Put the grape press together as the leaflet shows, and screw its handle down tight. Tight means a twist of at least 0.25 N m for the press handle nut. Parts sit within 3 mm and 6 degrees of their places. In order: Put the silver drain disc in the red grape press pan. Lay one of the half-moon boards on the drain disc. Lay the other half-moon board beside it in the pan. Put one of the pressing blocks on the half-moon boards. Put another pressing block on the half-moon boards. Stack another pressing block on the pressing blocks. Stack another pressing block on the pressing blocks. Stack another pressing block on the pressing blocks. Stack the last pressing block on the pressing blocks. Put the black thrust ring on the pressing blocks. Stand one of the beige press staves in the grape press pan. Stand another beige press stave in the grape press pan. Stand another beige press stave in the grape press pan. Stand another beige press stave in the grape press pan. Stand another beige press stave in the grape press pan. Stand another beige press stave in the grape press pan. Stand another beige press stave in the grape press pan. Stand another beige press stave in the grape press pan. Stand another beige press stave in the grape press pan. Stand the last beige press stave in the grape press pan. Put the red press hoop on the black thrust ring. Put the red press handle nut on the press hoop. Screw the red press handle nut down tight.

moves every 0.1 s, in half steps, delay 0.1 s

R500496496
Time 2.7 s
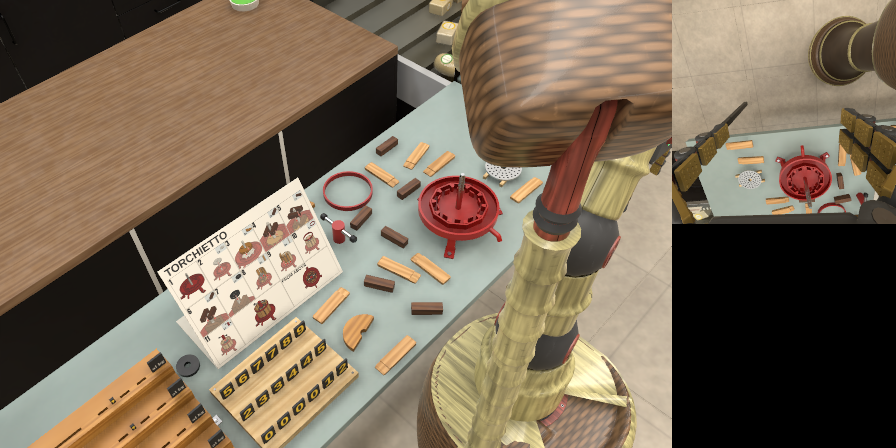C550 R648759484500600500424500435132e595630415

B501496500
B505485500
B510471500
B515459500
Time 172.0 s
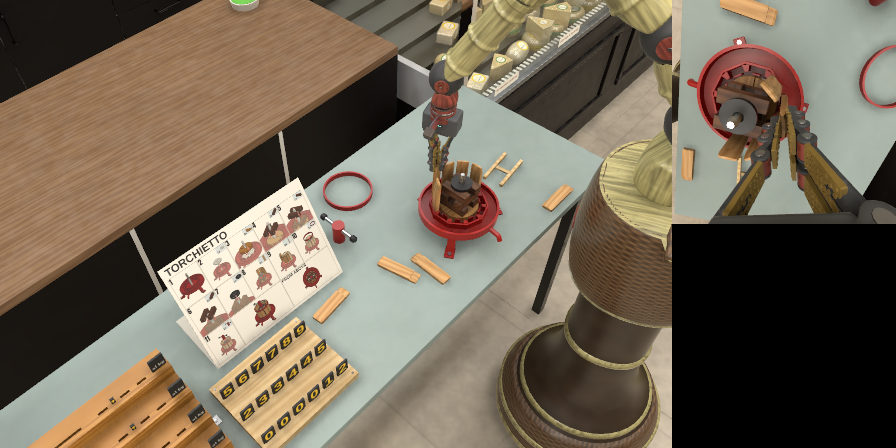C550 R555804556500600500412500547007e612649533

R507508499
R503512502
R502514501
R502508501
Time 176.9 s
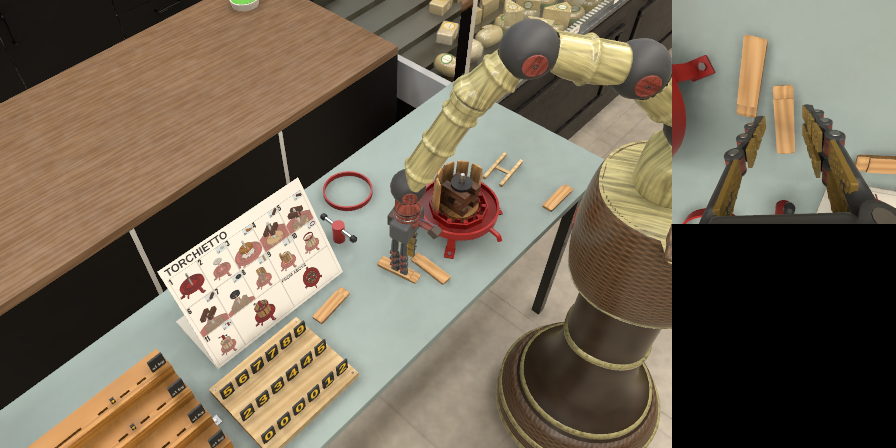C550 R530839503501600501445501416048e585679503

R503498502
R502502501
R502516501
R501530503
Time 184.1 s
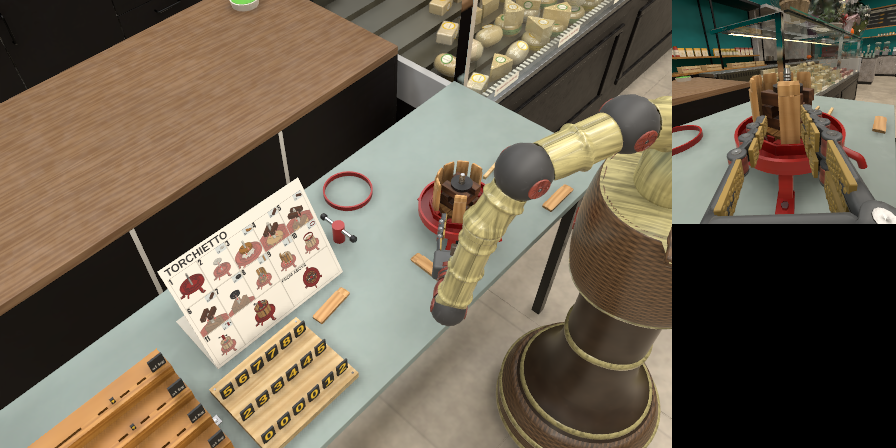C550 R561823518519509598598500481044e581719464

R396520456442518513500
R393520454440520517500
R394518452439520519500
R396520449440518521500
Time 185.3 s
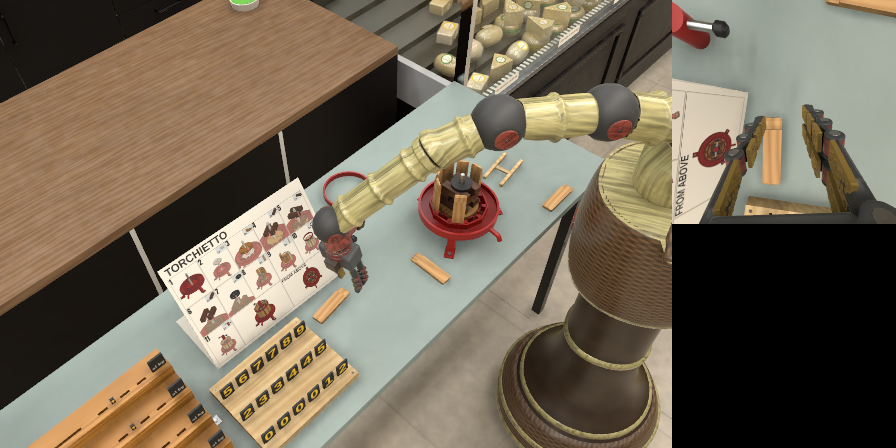C550 R489837485508599510581500441048e572711490

R461504483479508518500
R484502491490504510500
R499498497495502504500
hold
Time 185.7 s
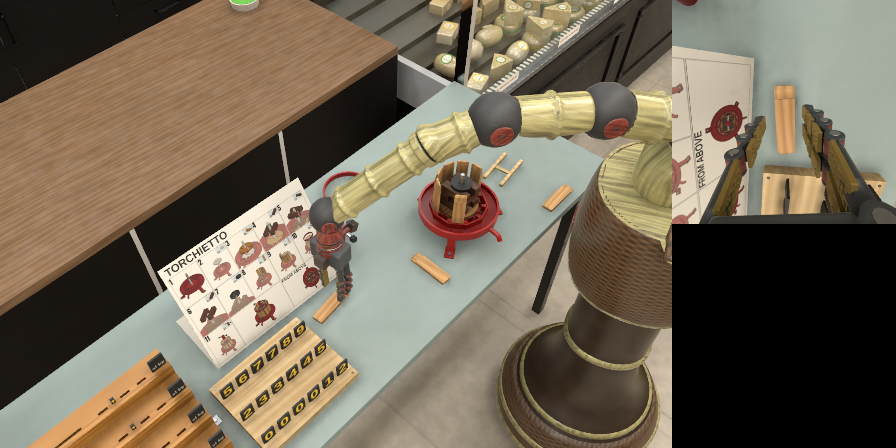C550 R483838483500600501578500438048e572711492

hold
hold
hold
R506498501
hold
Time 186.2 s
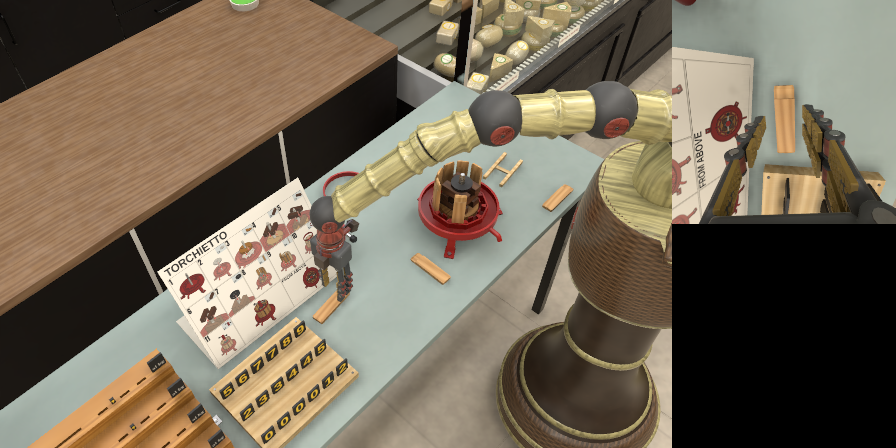C550 R483838483500600500578500438048e572711493

hold
hold
R503514499
R504532497
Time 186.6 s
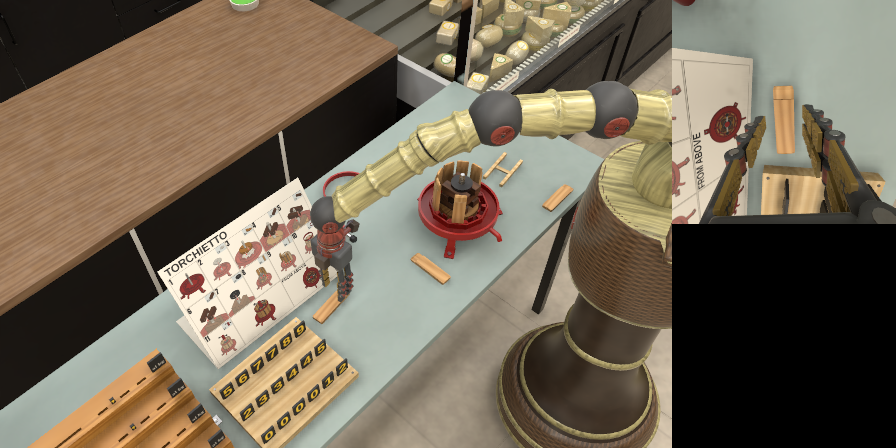C550 R483839483500600500578500438048e572712493

R505542498
R503536499500500500473
R504528500
R504520500
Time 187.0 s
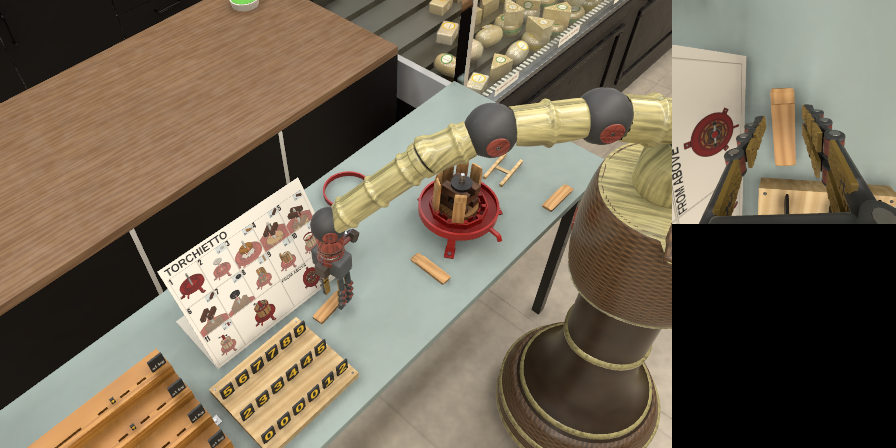C550 R483848482501600500578499438048e571718492

R503508502
hold
hold
hold
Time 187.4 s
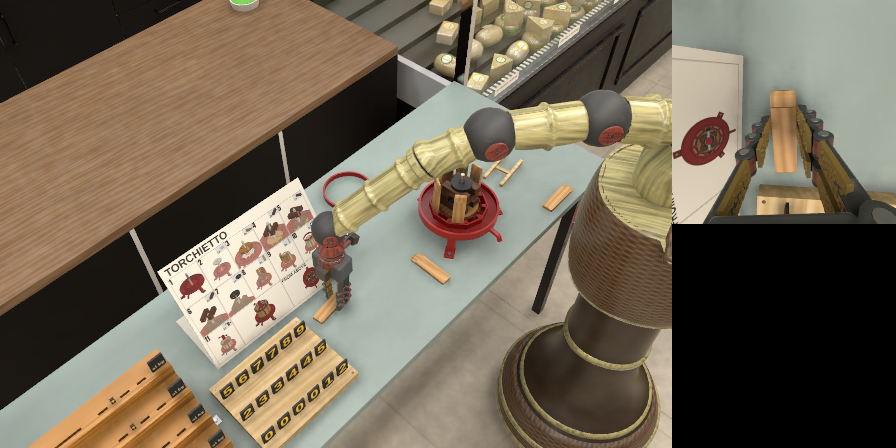C550 R483850482500600500578500438032e570721492

hold
hold
hold
R502494501
R502492501
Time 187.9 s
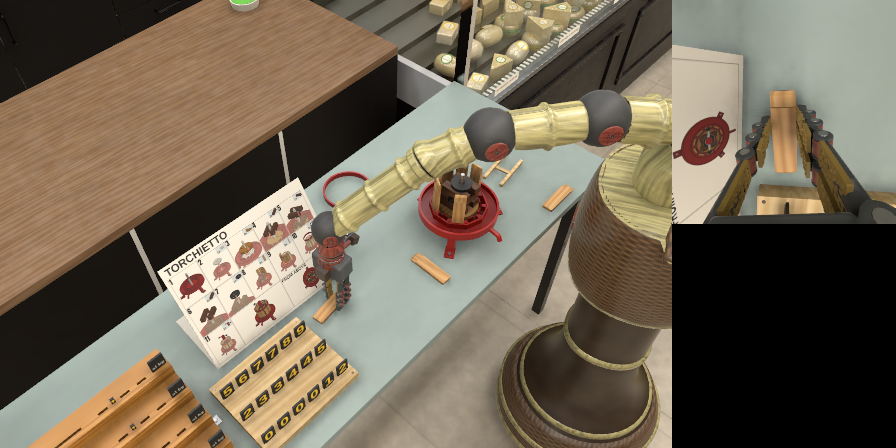C550 R483850482500600500578500438031e570721492

hold
R504494500
hold
R504492500
R511470501503498499500
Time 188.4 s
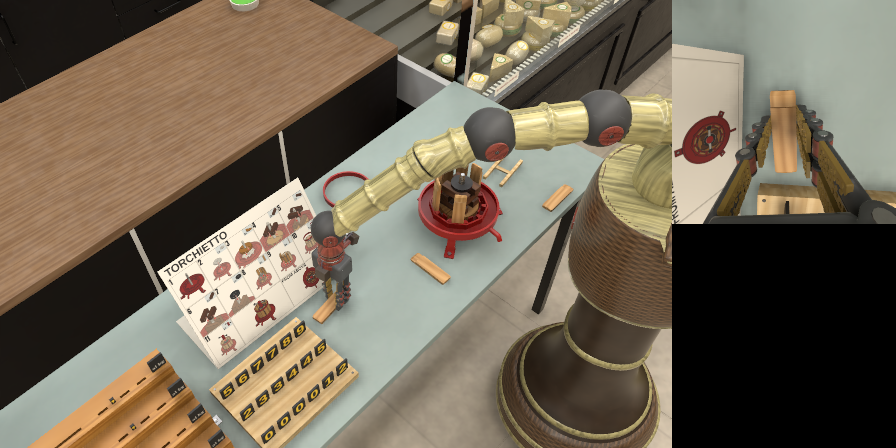C550 R483850482500600500578500438031e570721492

R524448506506492497500
R562436516521476487500
R599440528536464477500
R616442535546460475500
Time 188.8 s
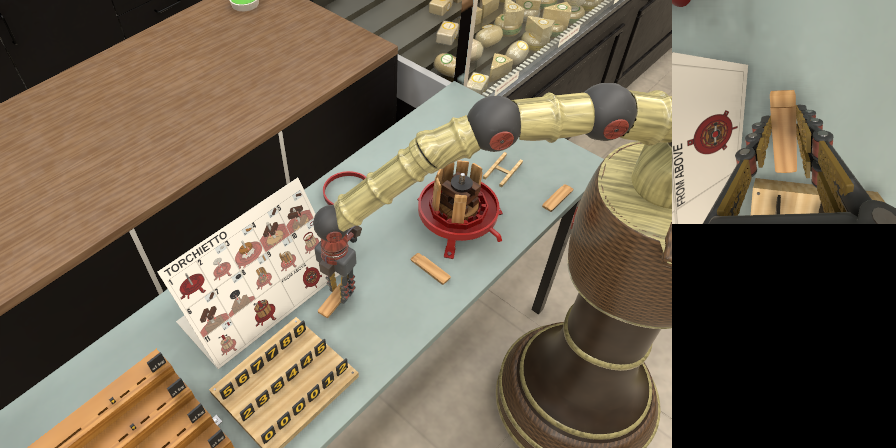C550 R489842484504600507583500444031e572711490

R621444542552462476500
R620446547556464478500
R618448548558464482500
R617448549561466486500
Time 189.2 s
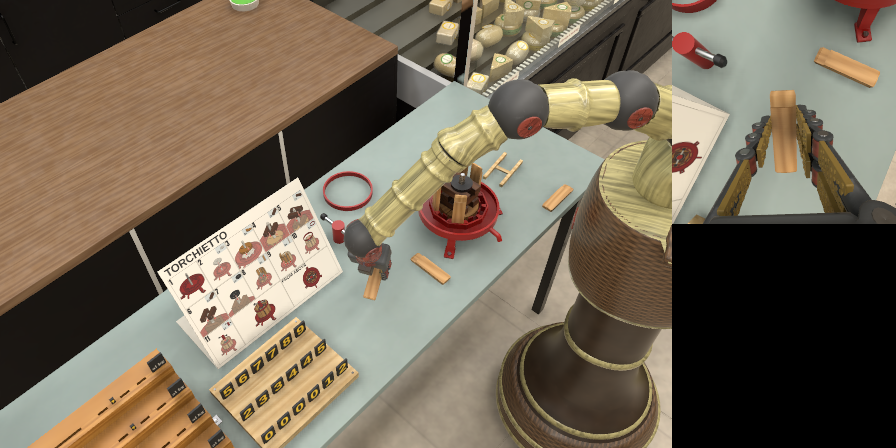C550 R514830492512590543596501470031e580695480

R618448548560466490500
R619448546560466495500
R617450545560464499500
R619454546560462504500
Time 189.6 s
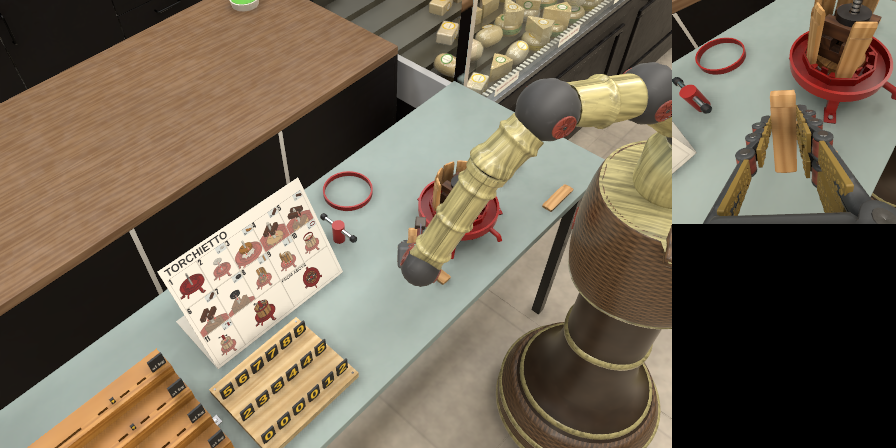C550 R541819503499559581600501500031e591686465

R619458546558462507500
R620466549556460511500
R614474555552460513500
R600492563542466514500
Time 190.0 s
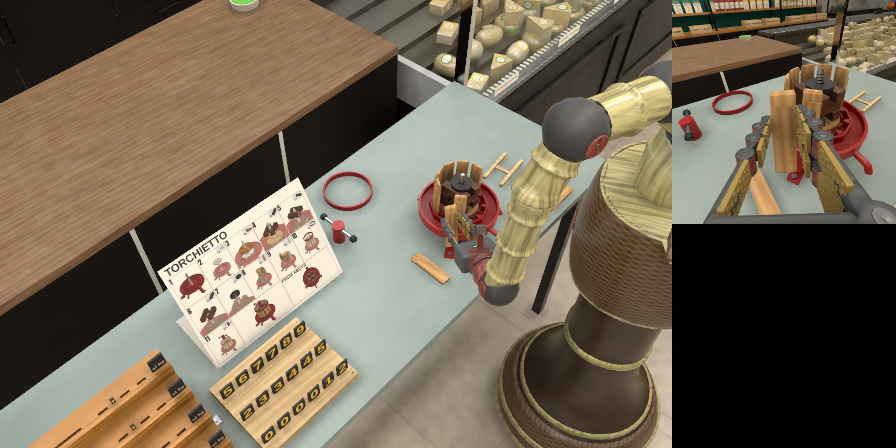C550 R563811511475527593597500526031e597690456

R581508568532476513500
R551518561520488509500
R526518544509496505500
R511508522
